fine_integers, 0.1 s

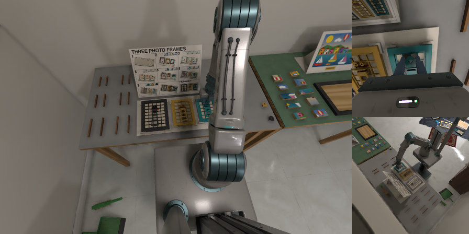R 484 -103 37, 8 -1 -100, 0 -100 1, 27. Base. Head -6 62. Camera -13 143 798, 47 -5 -88, -10 -99 0
48369,-10264,3717,31286,42,1317,2726,0,0,0,-1035,10834

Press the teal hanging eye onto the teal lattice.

48368,-10255,2852,31286,43,1315,98,-12,0,-5,-1039,10832
